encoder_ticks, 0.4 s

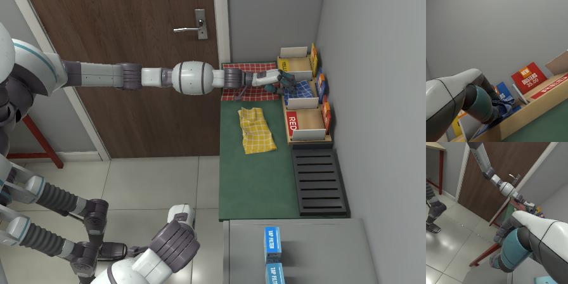R joints 78 59 -40 112 103 -83 -45, 613 -240 190, 1 0 -100, 0 100 0, 36, tips 21 30 153, 30 86 154, 6 86 155. L joints 61 41 -26 69 4 2 42, 986 464 59, 80 -7 -59, -59 7 -81, 0, tips 20 -46 153, 30 -66 155, 6 -66 154. Torso joints 424. Base. Camera 781 -649 1125, -8 62 -78, 100 3 -8
2937,2717,1592,3319,3217,1098,1535,36,21,30,153,30,86,154,6,86,155,2737,2514,1752,2829,2092,2073,2531,0,20,-46,153,30,-66,155,6,-66,154,424,0,0,2048

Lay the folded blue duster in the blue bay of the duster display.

2937,2717,1591,3319,3217,1098,1535,36,21,30,153,30,86,154,6,86,155,2734,2516,1757,2839,2093,2065,2531,44,21,-25,153,30,-90,155,6,-88,154,424,0,0,2048
